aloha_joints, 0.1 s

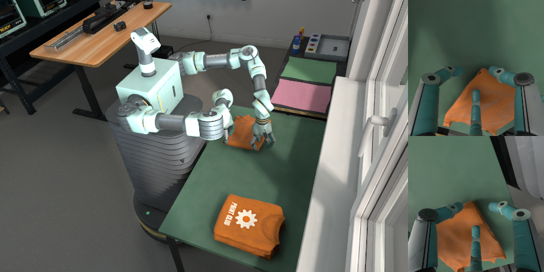R joints 98 2 -104 112 -114 88 142, 349 67 41, 0 0 -100, -52 86 0, 55, tips 0 -36 147, 31 17 147, -31 18 147. L joints 101 17 -113 86 -103 84 -78, 535 70 42, 0 0 -100, -48 -88 0, 55, tips 0 35 147, 31 -18 147, -31 -18 147. Torso joints 248. Base. Camera 787 -958 1094, -35 64 -68, 91 40 -9
[1.755, 0.295, -1.980, 1.509, -1.791, 1.466, -1.354, 0.39, 0.000, 0.035, 0.147, 0.031, -0.018, 0.147, -0.031, -0.018, 0.147, 1.705, 0.026, -1.822, 1.951, -1.988, 1.534, 2.481, 0.39, 0.000, -0.036, 0.147, 0.031, 0.017, 0.147, -0.031, 0.018, 0.147, 0.248, 0.000, 0.000, 0.000]

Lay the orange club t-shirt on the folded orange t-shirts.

[1.751, 0.294, -1.981, 1.507, -1.793, 1.463, -1.353, 0.44, 0.000, 0.039, 0.147, 0.034, -0.020, 0.147, -0.034, -0.020, 0.147, 1.701, 0.026, -1.825, 1.950, -1.992, 1.532, 2.482, 0.43, 0.000, -0.039, 0.147, 0.034, 0.020, 0.147, -0.034, 0.020, 0.147, 0.248, 0.000, 0.000, 0.000]
